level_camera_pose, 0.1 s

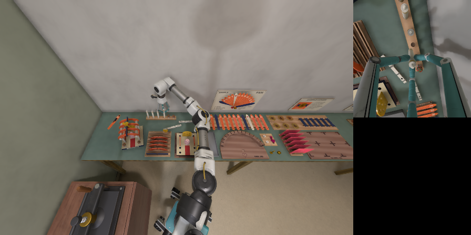R -116 829 686, 0 100 7, 71 -4 70, 10, tips 0 -12 198, 9 6 199, -10 6 199. Base. Head -59 53. Camera 964, 0 80 60, 100 0 0
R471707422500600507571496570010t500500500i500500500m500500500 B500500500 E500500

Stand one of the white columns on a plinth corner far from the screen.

R480701411500600506571496570000t500514495i480489491m519488491 E501500
